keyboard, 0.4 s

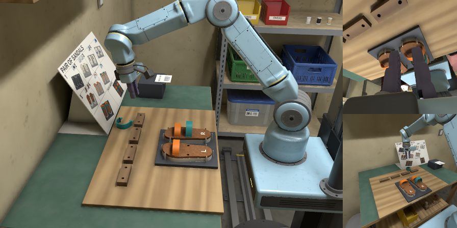R -122 535 1016, 18 98 -2, 35 -5 94, 15. Camera 718, 1 52 86, 100 -2 0

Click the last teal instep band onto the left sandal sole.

> a42 f36 w14 i1 e4 j9
